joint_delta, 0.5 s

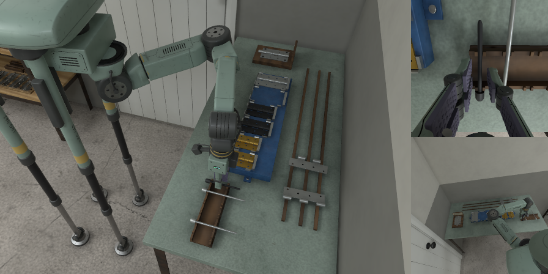R joints -30 101 87 116 79 88 103, 609 -208 45, 0 0 -100, -15 -99 0, 20. Torso joints 607. Base. Camera 655 -766 869, -11 66 -75, 99 16 0

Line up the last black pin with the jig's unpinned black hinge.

R501495508502508495498480
